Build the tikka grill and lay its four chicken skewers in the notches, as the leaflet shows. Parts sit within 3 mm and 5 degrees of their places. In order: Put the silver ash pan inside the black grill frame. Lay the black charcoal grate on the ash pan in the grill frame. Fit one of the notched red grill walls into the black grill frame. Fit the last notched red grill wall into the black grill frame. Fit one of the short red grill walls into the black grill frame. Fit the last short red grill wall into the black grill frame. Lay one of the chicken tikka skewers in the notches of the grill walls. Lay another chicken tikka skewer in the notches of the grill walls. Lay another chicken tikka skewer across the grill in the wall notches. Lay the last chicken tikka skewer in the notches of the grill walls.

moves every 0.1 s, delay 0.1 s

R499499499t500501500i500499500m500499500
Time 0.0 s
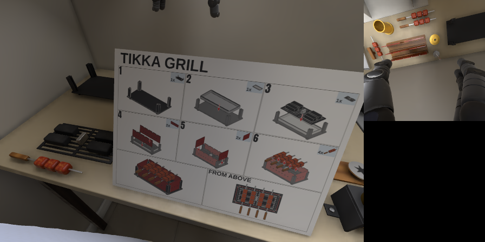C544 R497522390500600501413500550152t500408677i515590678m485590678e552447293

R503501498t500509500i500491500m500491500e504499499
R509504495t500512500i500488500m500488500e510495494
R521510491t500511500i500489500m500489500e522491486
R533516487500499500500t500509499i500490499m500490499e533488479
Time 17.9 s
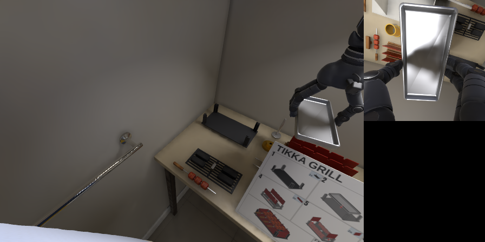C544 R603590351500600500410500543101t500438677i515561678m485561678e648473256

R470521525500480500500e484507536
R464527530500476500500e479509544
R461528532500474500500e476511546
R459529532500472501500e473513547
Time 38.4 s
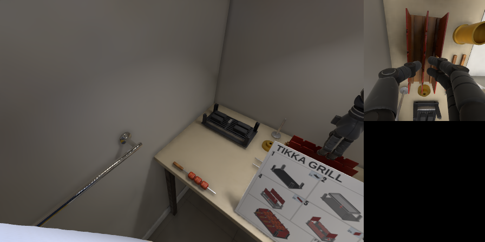C544 R641639350496600496436494423014t500481677i515517679m485517678e668509256

R499515499e507521501
R498509499t500505500i500495500m500495500e506518500
R498504499t500506500i500494500
R498501500i500494500m500494500
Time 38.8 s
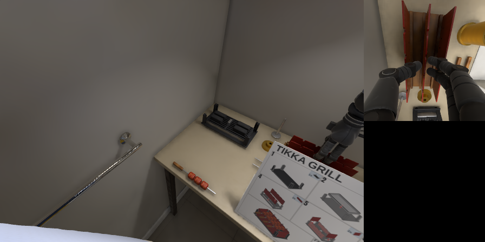C544 R641645350496600496436494423012t500482677i515517679m485517678e670516257

Rt500506500i500494500m500494500
Rt500506500i500494500m500494500
Rt500504498i500496498m500497498
Rt500511494i500491495m500492495
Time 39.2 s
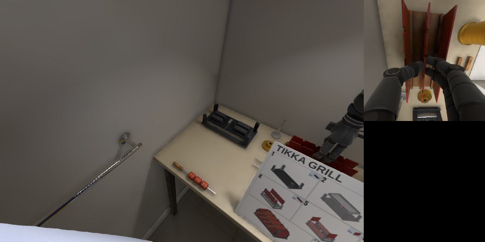C544 R641646350496600496436494423000t500488678i515511679m485510679e670517257

Rt500518490i500485492m500486493
Rt500520489i500484492m500485493
hold
Ri500484493m500485493
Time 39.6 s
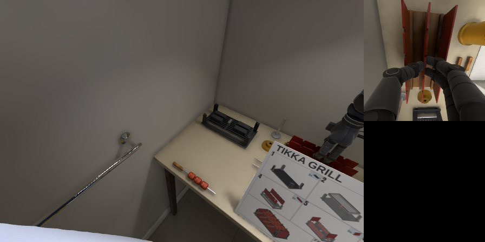C544 R641646350496600496436494423000t500490676i515510678m485509677e670517257

hold
R498497500
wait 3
R499490499
R497483500
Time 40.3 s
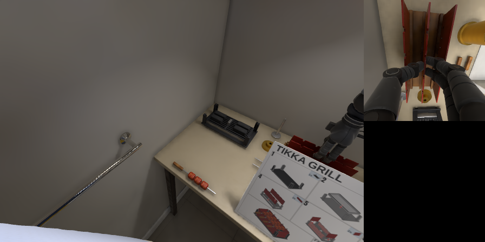C544 R641646350496600496436494423000t500490676i515510678m485509677e670517257

R489479505500498500500
R479477512500497500500
R465478520500495499500
R454479525500494499500e479488533
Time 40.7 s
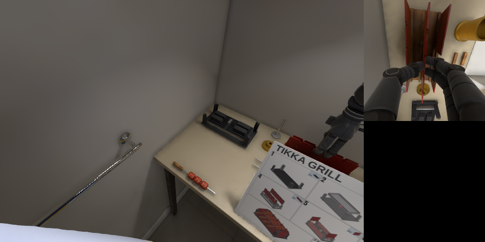C544 R636638353496600496438494422000t500490676i515509678m485509677e668513259

R448481527500493500500e476488536
R447482528500493500500e475491537
R447484528500494500500e473493538
R447486528500495501500e471495538
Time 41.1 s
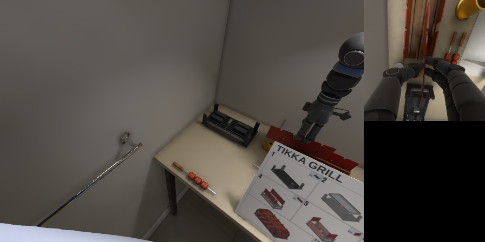C544 R616631364498600495446495416000t500490676i515509678m485509677e658508274

R446487527500496501500e470495536
R444489526500497500500
R444490525501500500500
R442491523501503500500
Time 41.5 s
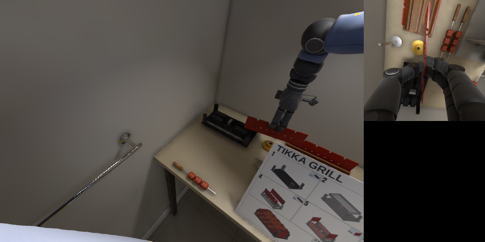C544 R593626376498600495452494413000t500490676i515509678m485509677e644504290

R443493522500505500500e467503533
R443495521500506500500e465504533
R446497519500507500500e468506529
R451498517501508500500e471508526
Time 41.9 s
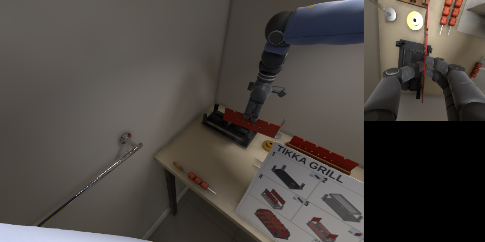C544 R571623385498600495447494415000t500490676i515509678m485509677e630505304

R460501513501507500500e476509521
R468503509500505501500e481509517
R478503506500503501500e486504511
R487501504501502500500e489498506
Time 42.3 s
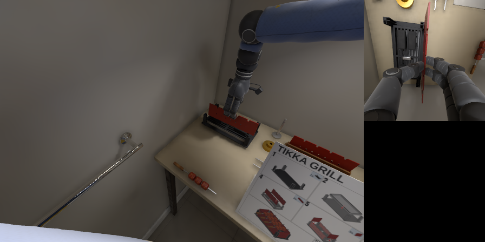C544 R551624392497600495438494422000t500490676i515509678m485509677e619508313

R494499501e494498503
Re498500501
hold
hold
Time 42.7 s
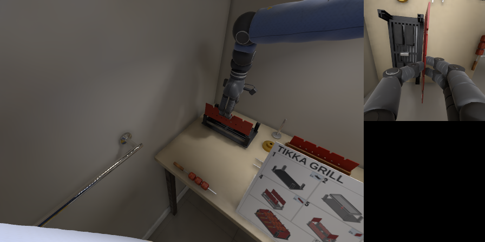C544 R548625393497600496437495423000t500490676i515509678m485509677e616506315

hold
hold
R498499499
R499500499
hold
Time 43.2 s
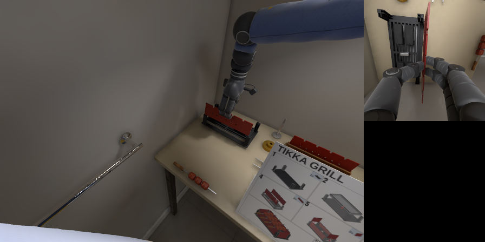C544 R548625393497600496437495423000t500490676i515509678m485509677e616506315

hold
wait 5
R499499501
R500500502499501500500
R500501502
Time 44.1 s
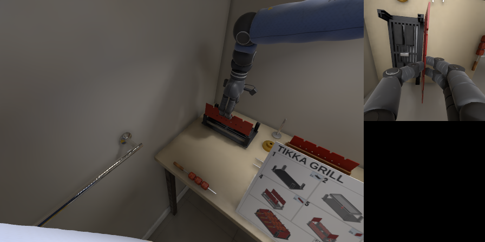C544 R548625393496600496437495423000t500490676i515509678m485509677e616506315

R500502502
R501502503
R501502503500501501500
R501502502
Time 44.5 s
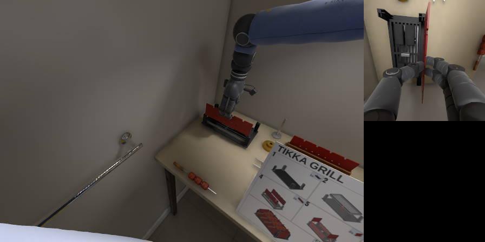C544 R549627394496600495436494423000t500490676i515509678m485509677e615508316

R500502501
R499502501
R498503500
R499504499
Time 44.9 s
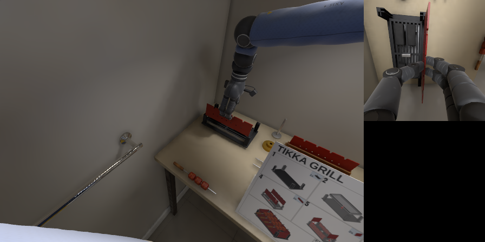C544 R549628395495600495435493424000t500490676i515509678m485509677e616509316

R499503499
R499502500
R498501500
hold
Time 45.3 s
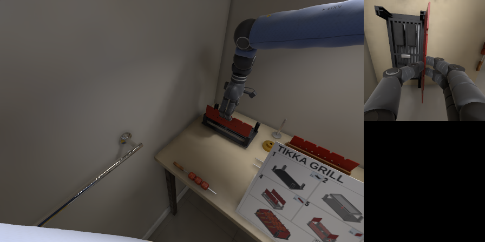C544 R549630395495600495435493424000t500490676i515509678m485509677e616510316

hold
hold
R499504499
R499511499
R499518499
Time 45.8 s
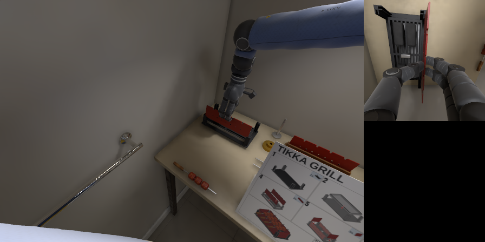C544 R549632395495600495435493424000t500490676i515509678m485509677e616511317

R498521500
R498519500
R498515499t500514493i500487494m500489495
R499508499t500505498i500496498m500496499
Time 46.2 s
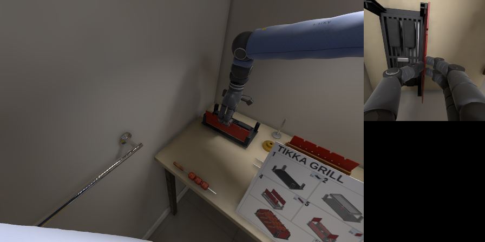C544 R549640395495600495435493424000t500490676i515509678m485509677e616517318

R499504499t500499500i500501500m500501500e497502503
Rt500498500i500502500m500502500
Rt500497500i500503500m500503500
Rt500496500i500504500m500504500
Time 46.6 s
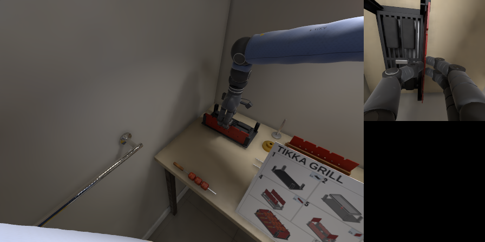C544 R549644395495600495435493424001t500488676i515511678m485511678e616518319

Rt500495500i500505500m500505500
hold
hold
R499492499
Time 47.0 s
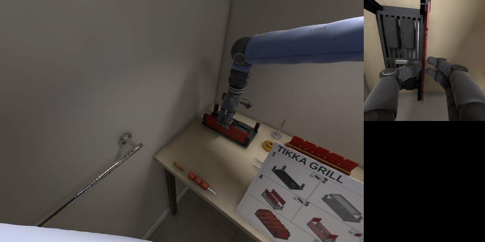C544 R549644395495600495435493424010t500483676i515516678m485516678e616519319

R501485499i500501500
R510479495
R522478489
R538481483
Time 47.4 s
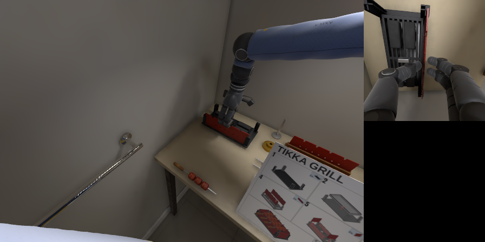C544 R551639394495600495435494424012t500482676i515517678m485517678e618515317

R550486480
R555491479499499500500e534490469
R555496478
R555498478
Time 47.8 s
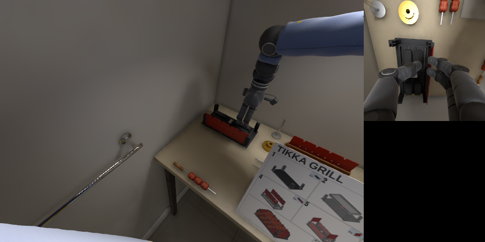C544 R571633387495600495436493424012t500482676i515517678m485517678e632510305

R556500478500500499500
R556500478e530500468
R556501478e527499468
R556501478e526500468
